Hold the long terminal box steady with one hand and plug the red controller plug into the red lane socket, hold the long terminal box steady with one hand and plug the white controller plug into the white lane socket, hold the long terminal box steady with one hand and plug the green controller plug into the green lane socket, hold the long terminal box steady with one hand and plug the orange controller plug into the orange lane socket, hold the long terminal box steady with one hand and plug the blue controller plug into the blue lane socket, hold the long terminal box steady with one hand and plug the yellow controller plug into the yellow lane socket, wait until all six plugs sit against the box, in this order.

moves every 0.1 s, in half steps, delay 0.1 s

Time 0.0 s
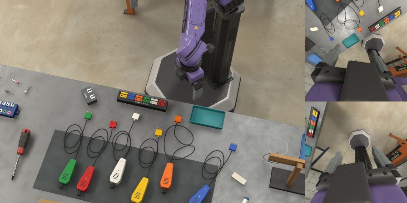C561 R466870572501600500449500586094e439813651 L520874475500600500449500586094e532789553

hold
R499506487495500497500 L489504499500496500500
R498516467486500493500 L472514498500490500500
R494534431473498487500 L439532494500480500500
R490550394457498481481 L401550490500468500497
R487564366445496476500 L368570488500456500500
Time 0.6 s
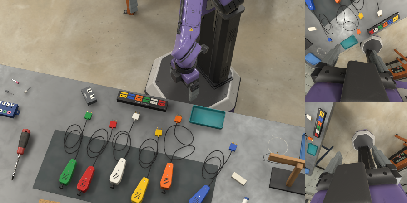C561 R466873565505599491449510585079e437816650 L515876475500600500443500582091e530790552

R485568351440496473470 L348582486500450500484e406560465
R485570349437496473500 L341592487500448500500
R487566347435498474474 L339598489500448500485e420574450
R488562355434498473500 L342602489500448503500
R489556362434498473500 L346608488500448503484
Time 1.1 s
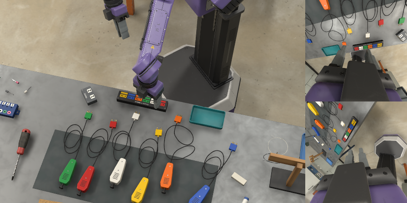C561 R463886538521587456452548573019e429836643 L487892472501600500420501560060e512802544

R488546386442500476500 L353614487500446503500
R489534417453500482500 L363624489498448501500
R494520450468502488500 L384624492498452501500
L414618495497462503500
L445596498498474504500
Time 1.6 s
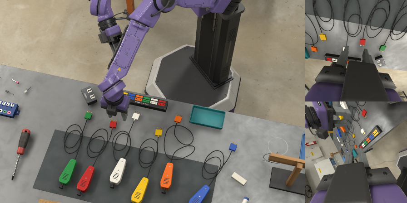C561 R461896516534561428462579548020e428859638 L455918469502600501403501524044e498825532

L469572498498486504500
R500500500 L486544499
R500500500
L499508498
hold
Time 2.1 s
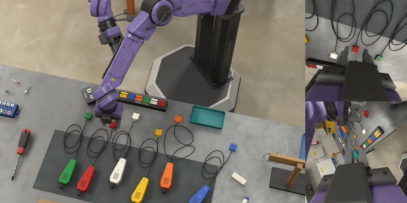C561 R461896515534559427463580547020e428861638 L450931469500600500401500516044e495837528

hold
L502502499500500500491
L500516497e497514500
L500530497e493526498
L500540497
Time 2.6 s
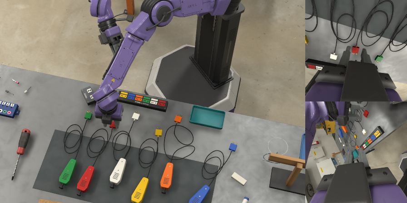C561 R461896515534559427463580547020e428861638 L450932469500600500401500516035e495838528

L500540497
L499534498
L500524500
hold
hold
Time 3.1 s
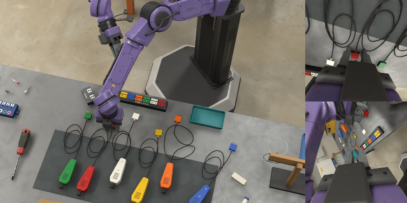C561 R461896515534559427463580547020e428861638 L450939468500600500401500516035e494843527

hold
hold
L500502500500500500465
hold
hold
hold
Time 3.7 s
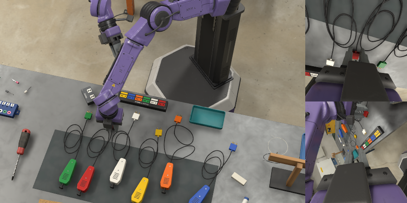C561 R461896515534559427463580547020e428861638 L450939468500600500401500516024e494843527

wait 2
R502506493499500498500 L501482502501502502500
R506512482 L504458505504508505500
R509520471497500497500 L512424514509528516500
R514526464495500497500 L524402527516550528500
R517528459495502497500 L538392544523568541500
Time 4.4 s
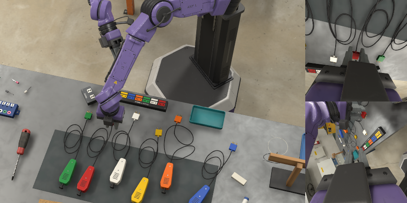C561 R462898512535558426464581546020e429862636 L451932469495600503403494524024e495838528

R520530456496502495500 L550394560528578547500e589376471
R519530455496504495500 L559408574529584549500
R519532455496504495500 L558426579529584549500
R517532456 L543456574525574544500
R519530457497502497500 L526482560521560537500
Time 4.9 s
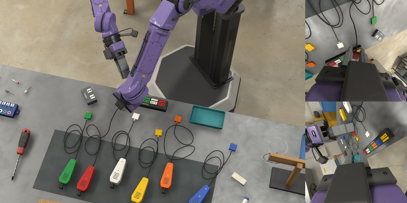C561 R466904503535554424467583544020e433868628 L461912482472591530437459566024e512813522

R519530457 L512498538515538524500
R517528459
R517526464
R513520470
R511516480 L501500502500502500500
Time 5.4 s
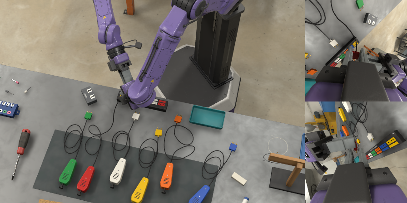C561 R469910495536553423468584544020e440873620 L463912488468584544458446573024e520812516

R505510485
R503506492 L500500500
R502502496500500500480
hold
hold
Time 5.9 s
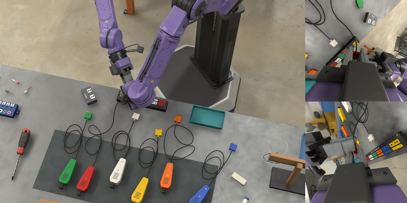C561 R471912491535553423468584544009e443874617 L464912488468584544459446574024e520812515

hold
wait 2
L500500500500500500515
L500500500500500500511
hold
hold
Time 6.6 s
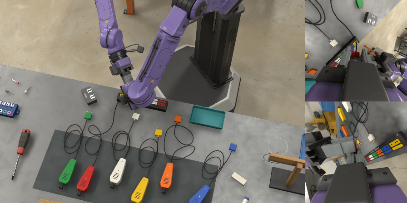C561 R471912491535553423468584544009e443874617 L464912488468584544459446574035e520812515

L503492497
L508478491
L514464483
L517454477
R500500500495498512500 L516452476499492490500
R499502498489496533500 L510458481501478470500e482488529
